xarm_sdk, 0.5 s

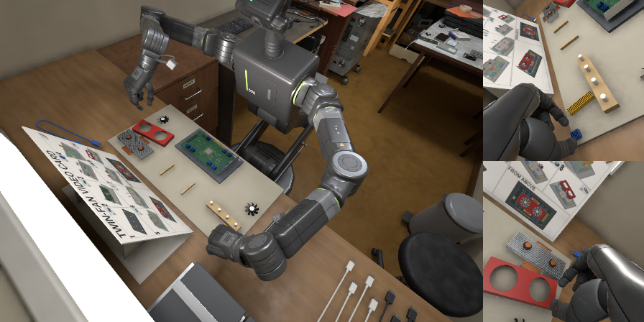R 481 -253 921, 0 0 -100, 100 0 0, 10, tips 15 29 124, 15 64 126, 6 44 74, -10 40 66, -21 39 60. L 629 297 843, 0 0 -100, -9 100 0, 9, tips 15 -30 125, 15 -64 126, 6 -43 74, -10 -40 66, -21 -39 60. Base. Camera 786 416 1531, -48 -33 -81, -66 75 9
right.set_servo_cartesian([481.1, -252.5, 921.4, 179.7, 0.1, 90.0])
right.set_gripper_position(87)
right.move_thumb(15.3, 29.1, 124.1)
right.move_index(15.2, 64.3, 125.7)
right.move_middle(6.2, 43.5, 74.5)
right.move_ring(-9.6, 40.3, 66.2)
right.move_little(-21.3, 39.1, 59.7)
left.set_servo_cartesian([628.6, 296.9, 843.2, -179.9, 0.2, -174.7])
left.set_gripper_position(76)
left.move_thumb(15.1, -30.0, 124.7)
left.move_index(15.1, -63.8, 125.8)
left.move_middle(6.4, -43.5, 73.8)
left.move_ring(-9.6, -40.1, 66.0)
left.move_little(-21.0, -38.7, 59.8)
base.move(0.0, 0.0, 0.0)

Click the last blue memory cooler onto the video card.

right.set_servo_cartesian([480.9, -252.6, 921.5, 179.7, 0.0, 90.0])
right.set_gripper_position(88)
right.move_index(14.9, 64.3, 125.7)
right.move_middle(6.1, 43.2, 73.8)
right.move_ring(-9.6, 40.4, 66.4)
right.move_little(-21.2, 39.1, 59.8)
left.set_servo_cartesian([629.3, 296.6, 819.8, -179.9, 0.0, -174.4])
left.set_gripper_position(1)
left.move_thumb(16.1, -41.6, 122.2)
left.move_index(17.0, -52.6, 123.1)
left.move_middle(6.4, -43.7, 73.8)
left.move_ring(-9.7, -40.1, 65.3)
left.move_little(-21.0, -38.7, 58.8)
base.move(0.0, -0.1, 0.0)
